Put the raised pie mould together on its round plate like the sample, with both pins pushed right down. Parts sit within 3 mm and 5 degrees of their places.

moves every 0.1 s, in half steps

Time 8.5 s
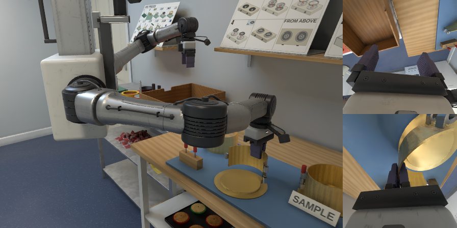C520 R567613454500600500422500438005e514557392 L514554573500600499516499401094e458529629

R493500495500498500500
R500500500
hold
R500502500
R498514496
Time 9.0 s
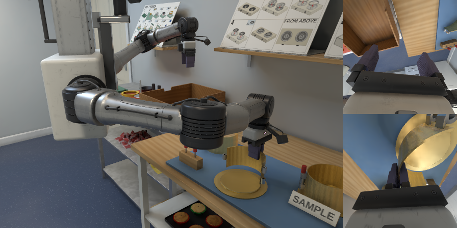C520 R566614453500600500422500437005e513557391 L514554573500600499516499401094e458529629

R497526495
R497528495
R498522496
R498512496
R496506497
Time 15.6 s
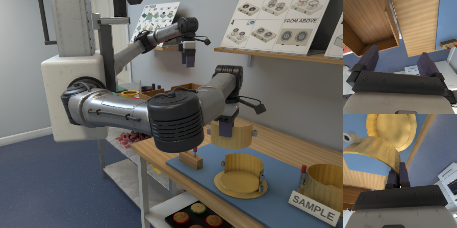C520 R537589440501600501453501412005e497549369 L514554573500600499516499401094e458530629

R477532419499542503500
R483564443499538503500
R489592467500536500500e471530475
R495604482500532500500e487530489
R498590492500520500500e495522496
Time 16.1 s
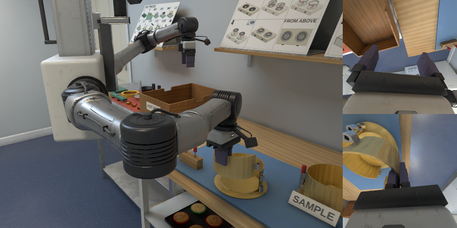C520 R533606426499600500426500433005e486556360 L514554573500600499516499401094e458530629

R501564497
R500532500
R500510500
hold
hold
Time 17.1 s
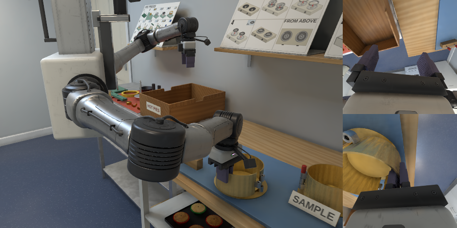C520 R535619428500600500423500436005e489558362 L514554573500600500516500401094e458529629

R504506503
R507502505
R509502509
R513502511
R513502511
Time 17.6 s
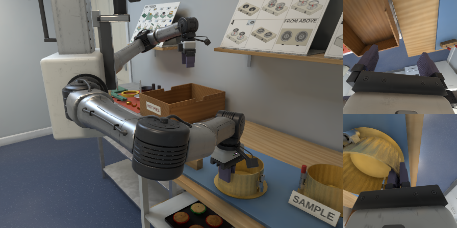C520 R537619430500600500423500436005e491558363 L514554573500600499516499401094e458529629

R512500510
R508502507500500500512
hold
hold
R501502502
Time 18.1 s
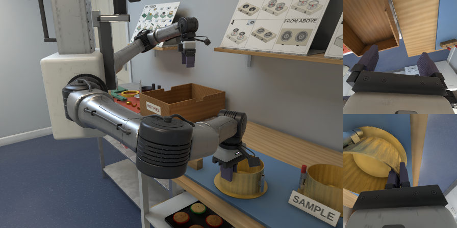C520 R539619431500600500423500436006e493558365 L514554573500600499516499401094e458529629

hold
hold
hold
hold
R500472500500500500513
R499446503
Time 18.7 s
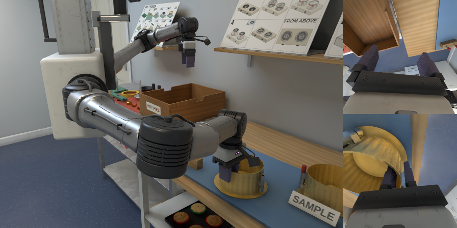C520 R539618431500600500423500436026e493558365 L514554573500600500516500401094e458529629

R491426514
R480426531
R466440559
R453464582e537478535
R444482595e546478548
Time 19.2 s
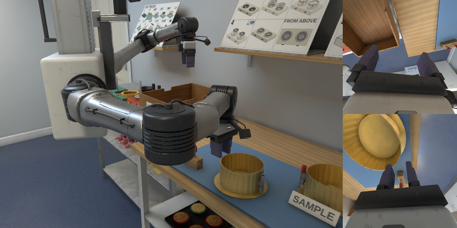C520 R532602442500600500423500436030e497552368 L514554573500600499516499401094e458529629

R443492596
R443498596
R445498593
R455502576
R467502554
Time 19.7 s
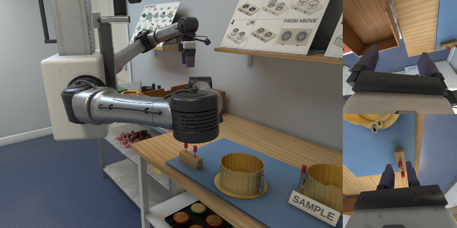C520 R518601466500600500423500436030e509550385 L514554573500600500516500401094e458529629

R483500527
hold
R500500500
hold
R500504500
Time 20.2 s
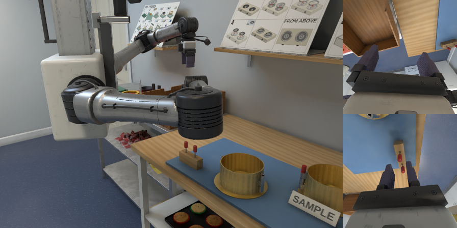C520 R516601469500600500423500436030e512550388 L514554573500600499516499401094e458529629

R500516500
R500532500500500500494
R500542500
R500544500
R500538500
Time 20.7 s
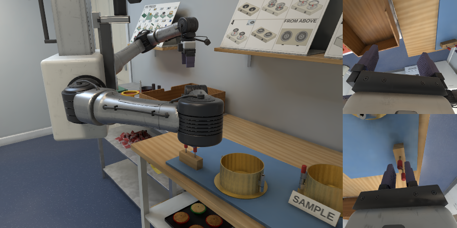C520 R516610469500600500423500436024e512554388 L514554573500600499516499401094e458529629

R500528500
R500514500
Re501496502
hold
R500500500500500500476
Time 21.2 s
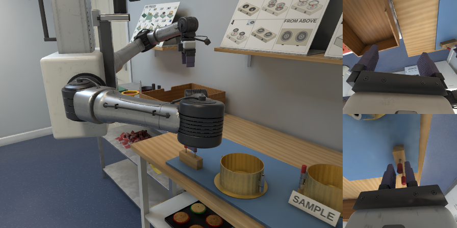C520 R516613469500600500423500436024e512556388 L514554573500600499516499401094e458528629

hold
hold
hold
hold
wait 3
R500476500
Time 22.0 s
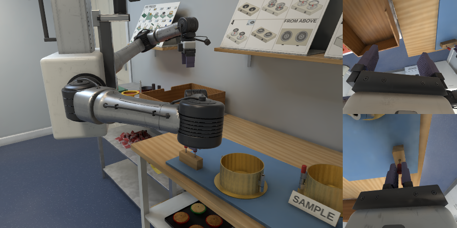C520 R516613469500600500423500436012e512556388 L514554573500600499516499401094e458529629

R500448500
R504424498
R509418495
R534426482
R559446466501500502500
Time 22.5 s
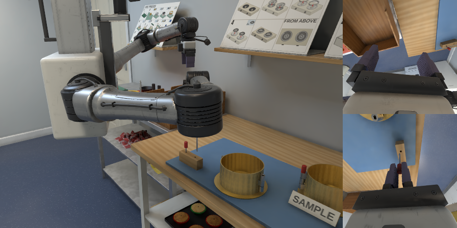C520 R519595468500600500423500436012e511547386 L514554573500600499516499401094e458529629

R579470453e478488467
R586488449503500501500e480500472
R577498457503500501500e487506480
R556500468e494502492
R530500484e498502496
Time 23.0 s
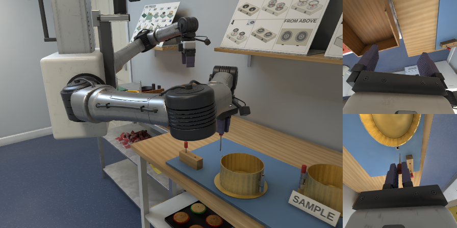C520 R538591457498600502423500436012e506547381 L514554573500600499516499401094e458529629

Re499504498
R502502499500500500500
hold
hold
R498510501
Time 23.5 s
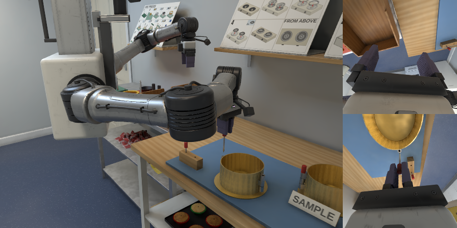C520 R539591456498600502423500436012e506547380 L514554573500600499516499401094e458529629

R499520503
R499522503
R500518500
R500520500
R500524500
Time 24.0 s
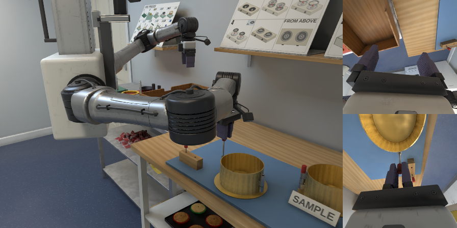C520 R539596456498600502423500436012e507550380 L514554573500600499516499401094e458529629

R500530500
R500534500
R500540500
R500540500
R500538500
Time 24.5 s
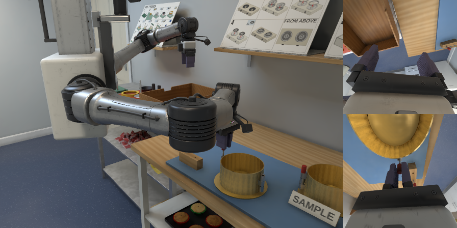C520 R539606456498600502423500436012e507554381 L514554573500600499516499401094e458529629

R500532500e502506504
R500524500
R500514500
R500506500
hold
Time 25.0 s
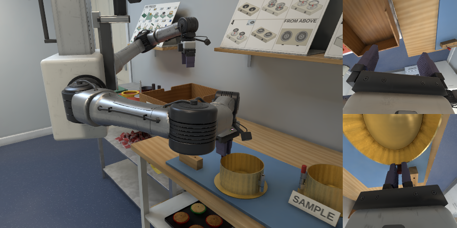C520 R539611456498600502423500436012e507555381 L514554573500600499516499401094e458529629

hold
R500502500500500500512
hold
hold
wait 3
R500486500500500500506
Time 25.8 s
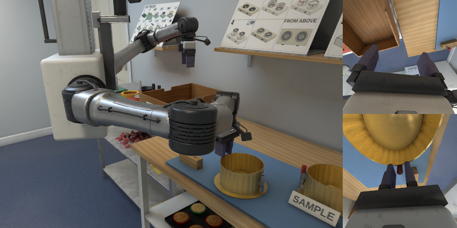C520 R539611456498600502423500436024e507556381 L514554573500600499516499401094e458529629

R498466501
R482452512
R457456530
R431468550497500499500
R417482560
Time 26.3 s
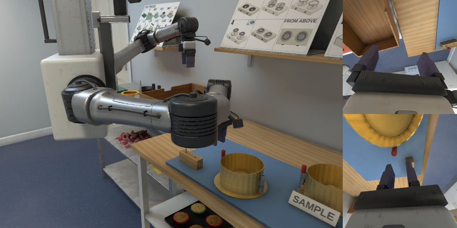C520 R531602462499600502423500437030e509551383 L514554573500600499516499401094e458529629

R411494563497500499500
R410500561499500498500
R419500557e528488553
R438500545500500500500
R462500527
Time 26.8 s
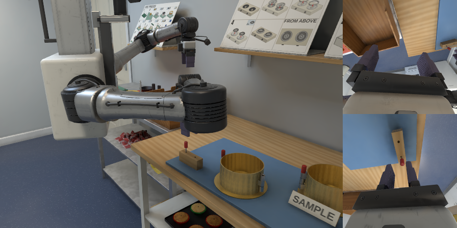C520 R510601477500600500423500437030e515549395 L514554573500600500516500401094e458529629

R483500511
R496500502
hold
hold
R500516500
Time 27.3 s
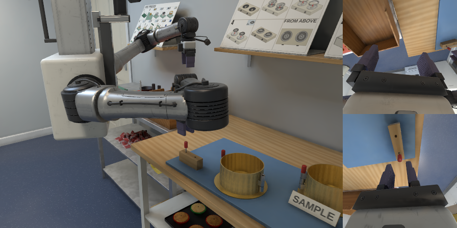C520 R508601478500600500423500437030e516549397 L514554573500600500516499401094e458529629

R500534500500500500494
R498544501
R500544500
R500538500
R500528500
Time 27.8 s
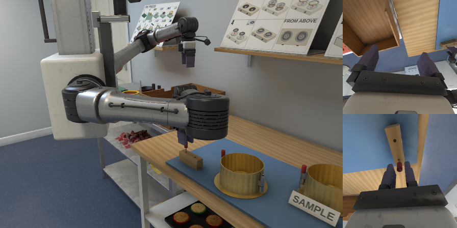C520 R508612478500600500423500437024e517555397 L514554573500600499516499401094e458529629

R500514500
hold
hold
R500500500500500500476
hold
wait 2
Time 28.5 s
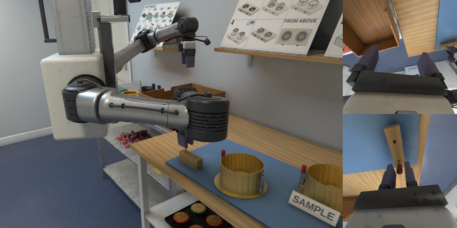C520 R508613478500600500423500437022e517556397 L514554573500600499516499401094e458529629

hold
hold
R500500500
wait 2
R500478500
R500454500
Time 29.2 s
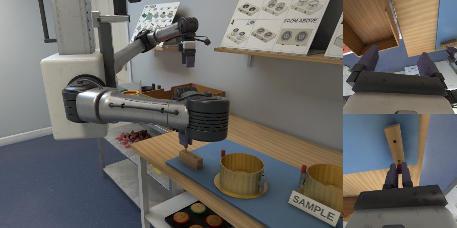C520 R508611478500600500423500437012e517556397 L514554573500600500516500401094e458529629

R502432499
R504422495e494452492
R521422480e483448477
R541428462e475462461
R559446444e467480447
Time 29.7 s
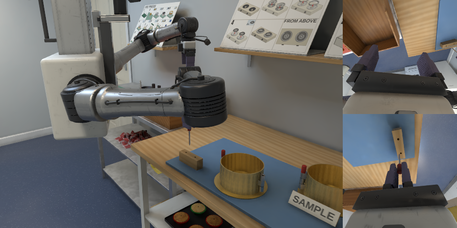C520 R512592474500600500423500437012e513545392 L514554573500600499516499401094e458529629

R567464435
R573480429498500501500
R575488428
R578492429
R578496429
